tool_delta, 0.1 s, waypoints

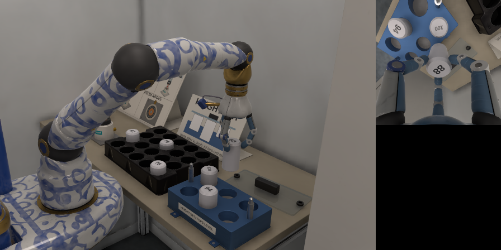R 135 477 1004, 0 100 1, 58 -1 82, 44, tips 0 -30 146, 27 15 146, -26 15 146. Base. Camera 673, 1 39 92, 100 -2 0

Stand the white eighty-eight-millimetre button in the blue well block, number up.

R436458510501499500485t500511496i485492495m514492495 B500500500
